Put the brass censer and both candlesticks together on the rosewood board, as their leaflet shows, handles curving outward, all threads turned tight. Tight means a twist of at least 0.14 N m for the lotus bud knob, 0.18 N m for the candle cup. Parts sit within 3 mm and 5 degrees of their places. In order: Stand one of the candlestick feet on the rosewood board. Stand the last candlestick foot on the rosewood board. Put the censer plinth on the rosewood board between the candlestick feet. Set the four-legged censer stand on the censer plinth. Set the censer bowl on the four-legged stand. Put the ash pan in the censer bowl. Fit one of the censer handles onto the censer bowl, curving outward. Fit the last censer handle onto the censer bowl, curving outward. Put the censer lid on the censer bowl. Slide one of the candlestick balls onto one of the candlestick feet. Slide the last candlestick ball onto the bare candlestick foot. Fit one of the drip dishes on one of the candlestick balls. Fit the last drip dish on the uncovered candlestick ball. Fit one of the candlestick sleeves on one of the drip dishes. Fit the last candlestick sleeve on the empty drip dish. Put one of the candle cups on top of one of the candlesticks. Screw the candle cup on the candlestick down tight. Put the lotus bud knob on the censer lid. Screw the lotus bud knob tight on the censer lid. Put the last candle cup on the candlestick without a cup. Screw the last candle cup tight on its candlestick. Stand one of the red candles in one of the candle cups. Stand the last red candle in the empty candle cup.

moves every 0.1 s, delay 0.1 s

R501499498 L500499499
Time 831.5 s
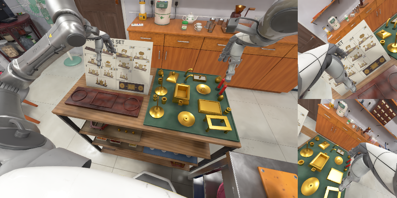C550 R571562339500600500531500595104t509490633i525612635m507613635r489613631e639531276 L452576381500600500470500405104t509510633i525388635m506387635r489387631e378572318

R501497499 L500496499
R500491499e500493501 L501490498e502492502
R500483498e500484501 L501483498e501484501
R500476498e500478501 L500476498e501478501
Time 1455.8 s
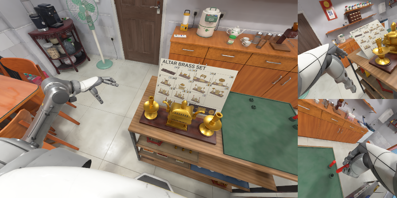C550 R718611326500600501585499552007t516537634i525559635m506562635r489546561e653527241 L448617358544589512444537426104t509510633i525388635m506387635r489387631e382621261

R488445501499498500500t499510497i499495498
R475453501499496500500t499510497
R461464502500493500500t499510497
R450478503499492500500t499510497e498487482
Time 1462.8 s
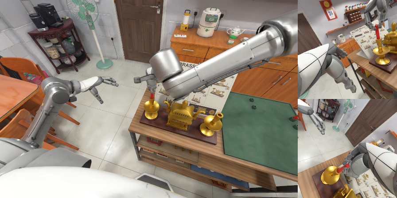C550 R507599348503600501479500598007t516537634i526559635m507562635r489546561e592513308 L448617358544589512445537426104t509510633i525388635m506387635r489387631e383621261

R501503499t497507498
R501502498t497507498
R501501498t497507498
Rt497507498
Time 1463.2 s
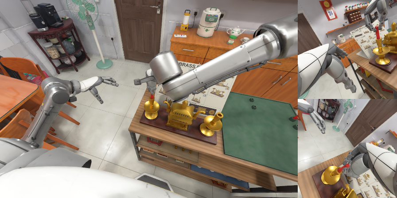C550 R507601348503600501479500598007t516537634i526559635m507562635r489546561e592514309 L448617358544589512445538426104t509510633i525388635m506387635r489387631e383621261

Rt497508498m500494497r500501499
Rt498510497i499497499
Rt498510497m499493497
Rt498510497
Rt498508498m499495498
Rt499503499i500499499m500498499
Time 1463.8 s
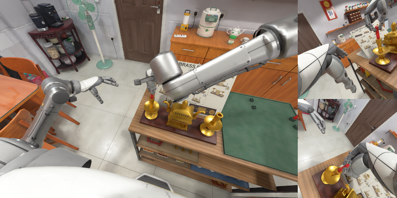C550 R507601348503600501479500598007t516537634i526559635m506561635r489547560e592514309 L449617358544589512445538426104t509510633i525388635m506387635r489387631e383621261

Rt500499500i500501500m501500500
Rm501501500
Rt500499500i500501500m501501500
Rt500499500i500501500m500502500
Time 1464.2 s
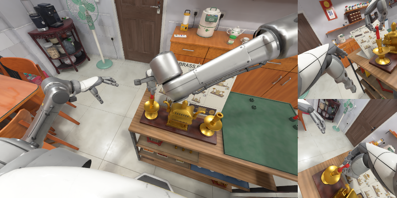C550 R507601348503600501479500598010t516535634i526560635m507562635r489547560e592514309 L449617358544589512445538426104t509510633i525388635m506387635r489387631e383621261

Rt500498500i500503500m500503500
Rt499494500i500509500m500508500r500499503
Rt499494500i500511500r500499505
Rt499496500r500499506
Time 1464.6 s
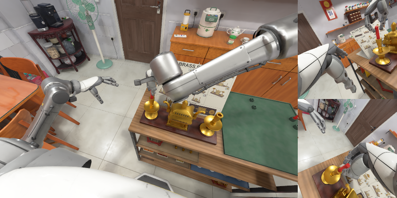C550 R507601348503600501479500598020t515531634i526566635m507568635r489546562e592515309 L448617358544589512445538426104t509510633i525388635m506387635r489387631e383621261

Rt500499500r500499506
Rt500501500r500499505
Rr500498504
R501494499
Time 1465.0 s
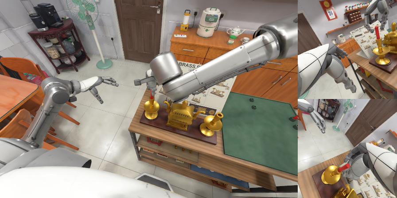C550 R507601348503600501479500598026t515529634i526572635m507571635r489545569e592515309 L448617358544589512445537426104t509510633i525388635m506387635r489387631e383621261

R501489499r500499502e501490497
R500484498e500487496
R500482498e501486495
R501485498e500489496
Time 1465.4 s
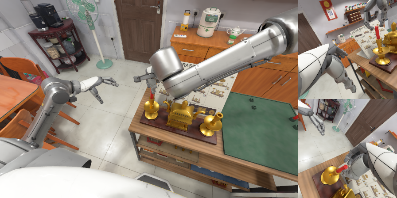C550 R507597348503600501479500598026t515530634i526572635m507571635r489543571e592511308 L448617358544589512445538426104t509510633i525388635m506387635r489387631e383621261

R501489499e500492497
R501493499e501495498
R500496499e500498499
hold
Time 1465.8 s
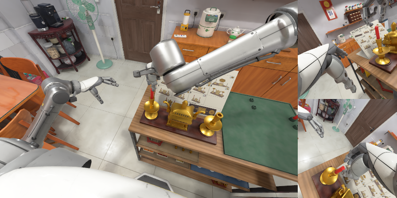C550 R507593348503600501479500598026t515530634i526572635m507571635r489543572e592508306 L448617358544589512445537426104t509510633i525388635m506387635r489387631e383621261

hold
R501499498
R501499498
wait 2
R510495498501501501500t500497500i500503500m499504500
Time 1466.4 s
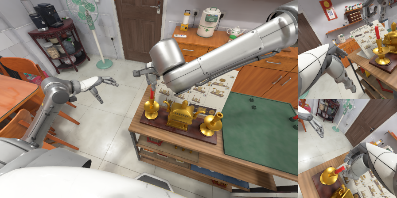C550 R507592348503600501479500598026t515530634i526572635m507571635r489543572e592507306 L448617358544589512445538426104t509510633i525388635m506387635r489387631e383621261

R521492498501503501500
R537494497500506500500e528494486
R549498497499508500500e534496482
R556499497500509500500e539500478
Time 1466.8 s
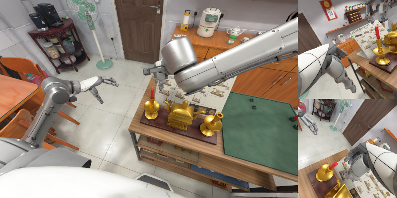C550 R518591348502600501485499599032t515527634i526575635m506575635r489543572e600506302 L449617358544589512445538426104t509510633i525388635m506387635r489387631e383621261

R557500497500509500500e540502475
R557500497500509500500e539502473
R557500497500509500500e536501471
R557500496499509500500
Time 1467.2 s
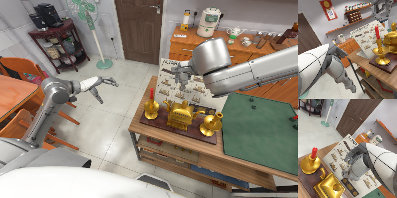C550 R541591347501600501499499600032t515527634i526575635m506575635r489543572e617507291 L448617358544589512445538426104t509510633i525388635m506387635r489387631e383621261

R557500496499509500500
R557499497500510499500
R558500497500510499500e527502466
R557500497500509500500e524501465
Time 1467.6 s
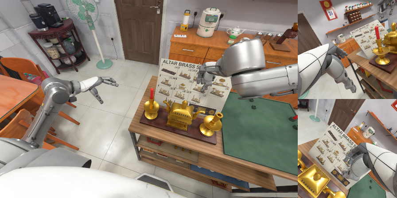C550 R566591346502600501513499599032t515527634i526575635m506575635r489543572e631508277 L448617358544589512445538426104t509510633i525388635m506387635r489387631e382621261

R557499497500509500500e523503465
R557499497500509500500e520504467
R558500497500509500500e517504468
R557500497500509500500e514504470
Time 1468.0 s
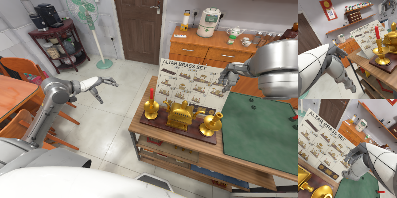C550 R590591345501600500525500597032t515527634i526575635m506575635r489543572e641509261 L448617358544589512445538426104t509510633i525388635m506387635r489387631e382621261

R557500496500510500500e512504472
R557499497500510499500e510504475
R556499497500509499500e508504477
R556500497500509500500e507504479
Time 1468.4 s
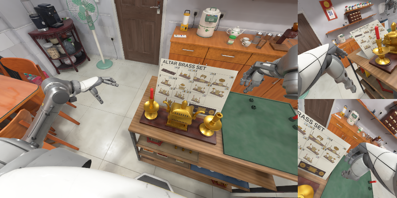C550 R614591344501600500539500592032t515527634i526575635m506575635r489543572e647511248 L448617358544589512445538426104t509510633i525388635m506387635r489387631e382621261

R557499497500510500500e506503482
R557499497500509499500e505504485
R556500497500509499500e504505488
R556500497501510500500e503504490
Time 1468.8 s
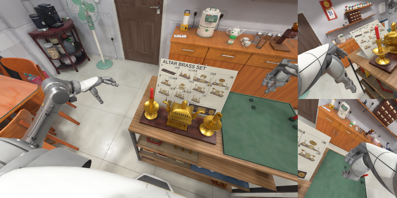C550 R639592343500600499551500586032t515527634i526575635m506575635r489543572e650512240 L448617358544589512445537426104t509510633i525388635m506387635r489387631e382621261

R556499497501510500500e502502494
R556499497500509499500e501502497
R556499497500509499500e501503501
R556499497501509499500e501504504
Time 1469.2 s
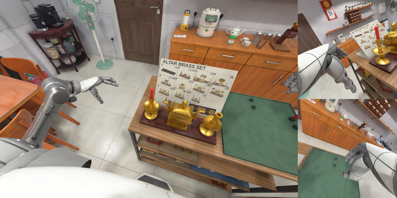C550 R666592342499600500563501577032t515527634i526575635m506575635r489543572e651514236 L448617358544589512445537426104t509510633i525388635m506387635r489387631e382621261

R556499497501509499500
R556500497500510499500
R556499498500510500500
R555499498500509499500
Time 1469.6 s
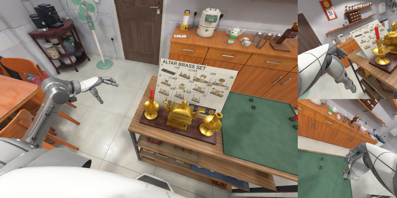C550 R687592341499600500572501569032t515527634i526575635m506575635r489543572e651515238 L448617358544589512445537426104t509510633i525388635m506387635r489387631e382621261

R555499498501509499500e497508522
R555503497501509499500e497512527
R551508498500509499500e496518531
R541519498500507499500e497524530
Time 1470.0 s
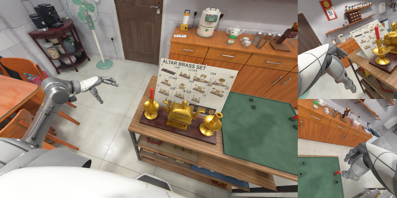C550 R711593340498600500581501559032t515527634i526575635m506575635r489543572e650519246 L448617358544589512445538426104t509510633i525388635m506387635r489387631e382621261

R529528499500505498500e497527526
R517533500500503498500e498528520
R508536500500502499500e497525517
R502539500
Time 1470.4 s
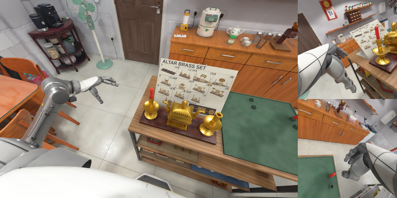C550 R723605339499600500584501554032t515527634i526575635m506575635r489543572e649529256 L448617358544589512444537426104t509510633i525388635m506387635r489387631e382621261

R499539500
R498538499
R498536499
R499529499
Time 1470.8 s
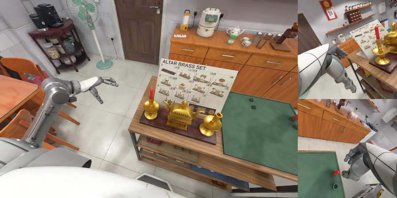C550 R723622339499600500585501553032t515527634i526575635m506575635r489543572e649539261 L448617358544589512445537426104t509510633i525388635m506387635r489387631e382621261

R498521500
R498511500
R498505499
hold
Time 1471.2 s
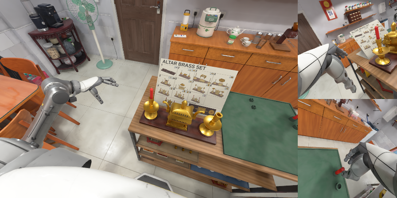C550 R723631340499600500585501553032t515527634i526575635m506575635r489543572e648546263 L448617358544589512444537426104t509510633i525388635m506387635r489387631e382621261

hold
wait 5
R497498499
R496498499
hold
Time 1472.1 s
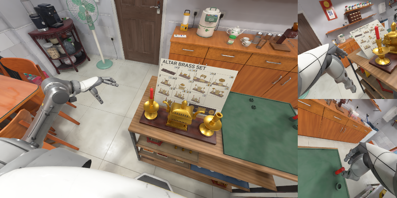C550 R723631340499600500585501553032t515527634i526575635m506575635r489543572e648546263 L448617358544589512444537426104t509510633i525388635m506387635r489387631e382621261

hold
R499506498500500499500e497504505
R499513497e496508505
R499514497500501499500e497511504
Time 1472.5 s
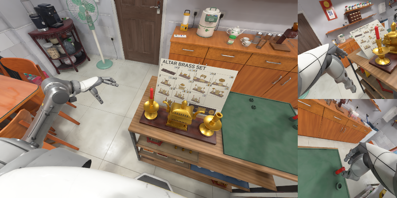C550 R723632340500600500585500553032t515527634i526575635m506575635r489543572e648546263 L448617358544589512444537426104t509510633i525388635m506387635r489387631e382621261

R499512498e496510505
R499510498
R499508499
R499504499
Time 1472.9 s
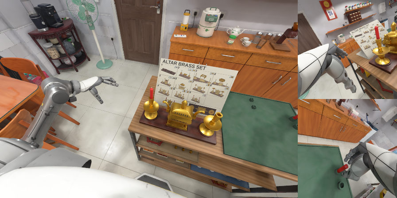C550 R723638339500600500585500552032t515527634i526575635m506575635r489543572e647550265 L448617358544589512444537426104t509510633i525388635m506387635r489387631e382621261

R498501499
R498500499
hold
hold
